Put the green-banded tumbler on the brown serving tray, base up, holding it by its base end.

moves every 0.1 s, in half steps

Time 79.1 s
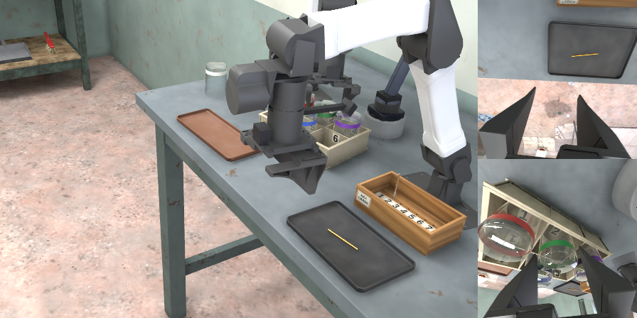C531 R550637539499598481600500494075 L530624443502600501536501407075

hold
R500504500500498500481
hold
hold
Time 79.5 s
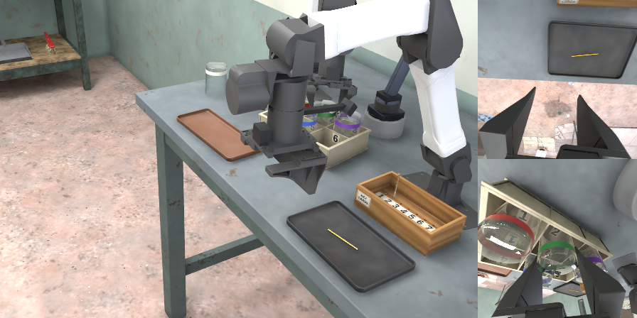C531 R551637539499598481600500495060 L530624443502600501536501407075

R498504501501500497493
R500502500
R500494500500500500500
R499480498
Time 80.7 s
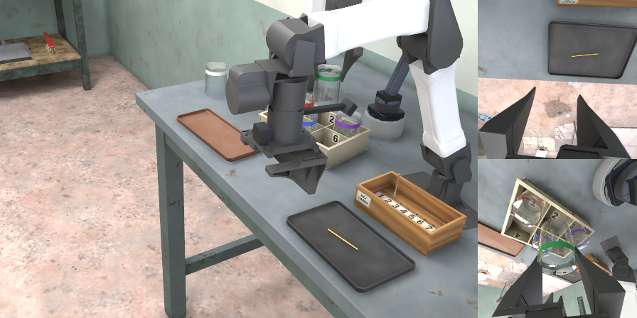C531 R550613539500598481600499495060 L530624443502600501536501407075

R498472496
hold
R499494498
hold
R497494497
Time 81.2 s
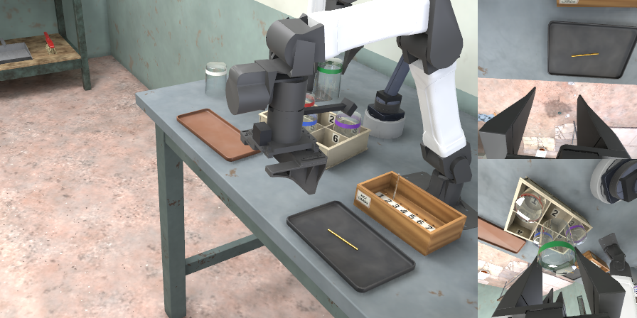C531 R550610539500598481600499495060 L530624443502600501536501407075

R481496497499508498500
R463496494500514500500
R432494494498522501500
R411492494498524501500
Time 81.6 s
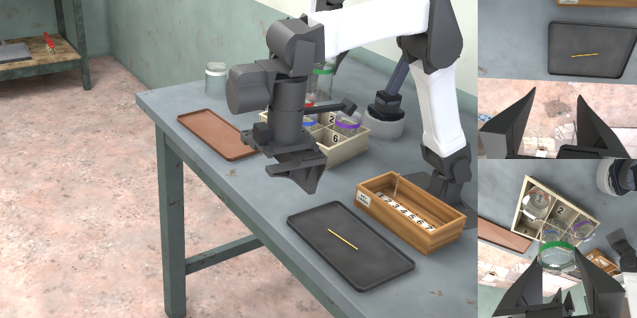C531 R543610538498598482599499486060 L530624443502600501536501407075

R394492495498528501500
R389490495498528501500
R389488495498530501500
R389488495498532501500
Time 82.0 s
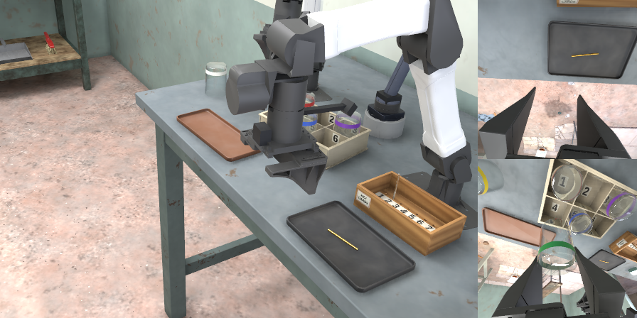C531 R522609537494598483594500466060 L530624443502600501536501407075

R388492493497532499500
R386494492497530499500
R387506494498528501500
R392520496497526503500
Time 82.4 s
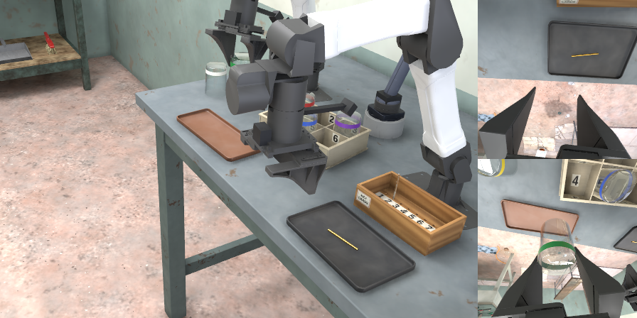C531 R500609535491598485584499446060 L530624443502600501536501407075

R415548499496522502500
R436574497496520502500
R463592500498514501500
R484594503
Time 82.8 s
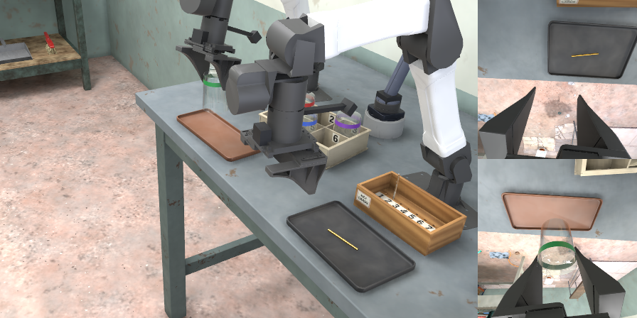C531 R487622535488598485577499436060 L530624443502600501536501407075

R494574502500502500500
R492544497
R492530497
R496526500
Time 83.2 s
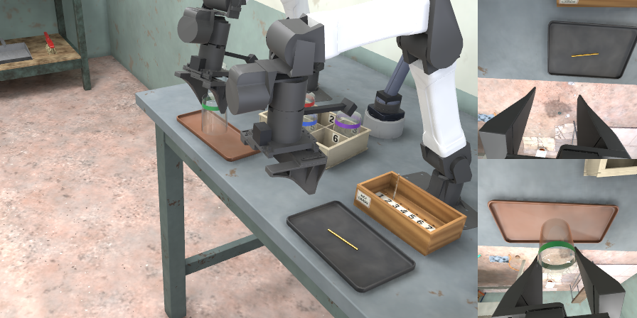C531 R487635535489598485576499435060 L530624443502600501536501407075

R496524502
R494520500
R493512499
hold
hold
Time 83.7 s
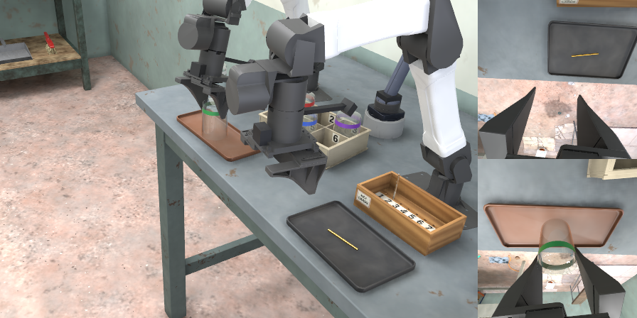C531 R487637535489598486576499435060 L530624443502600501536501407075

R493512499499502503515
hold
hold
hold
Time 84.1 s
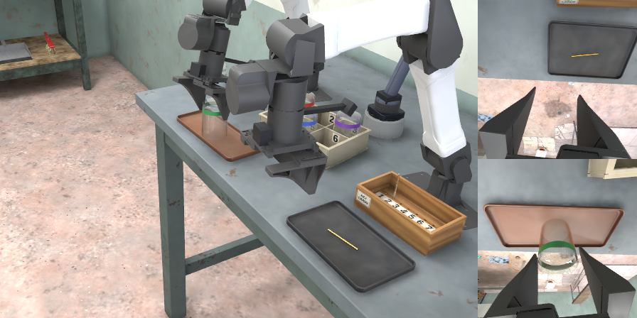C531 R487638535489598486576499435075 L530624443502600501536501407075

R493502499
R493488499
R495466498
R493440499
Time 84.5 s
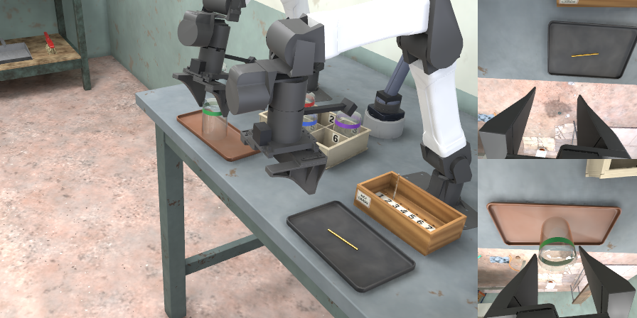C531 R487634535489598486576499435075 L530624443502600501536501407075

R499422507
R517416521
R535428542
R545448555
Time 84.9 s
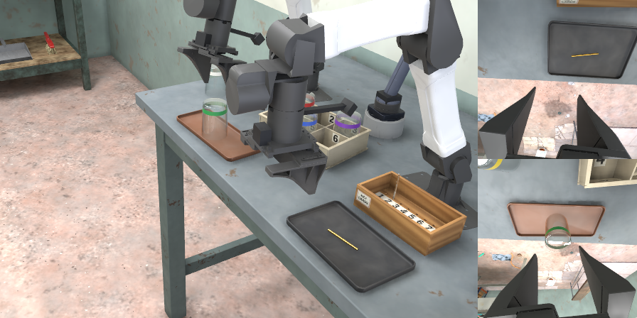C531 R491620540488598485576499435075 L530624443502600501536501407075

R547464554
R542476543500500500500
R529486529
R519494518
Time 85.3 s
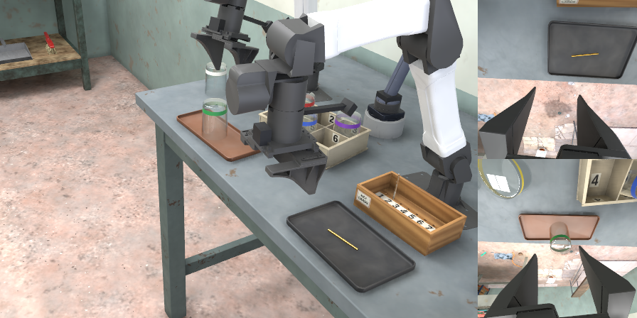C531 R497616547487598484576499435075 L530624443502600501536501407075

hold
hold
hold
hold
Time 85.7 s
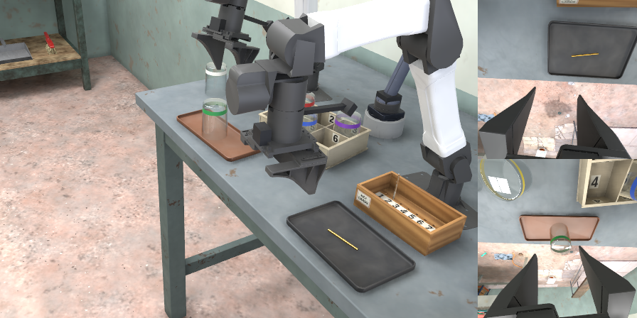C531 R497616547488598484576499435075 L530624443502600501536501407075

hold
hold
hold
hold
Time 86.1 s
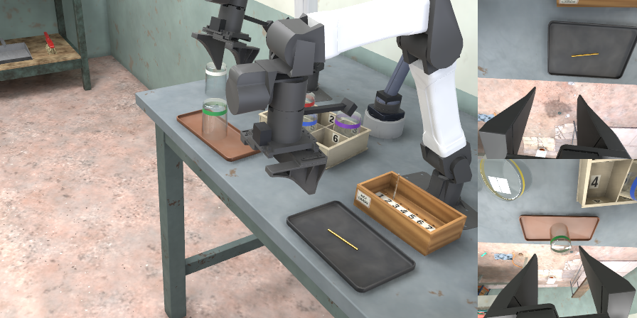C531 R497616547488598484576499435075 L530624443502600501536501407075

done
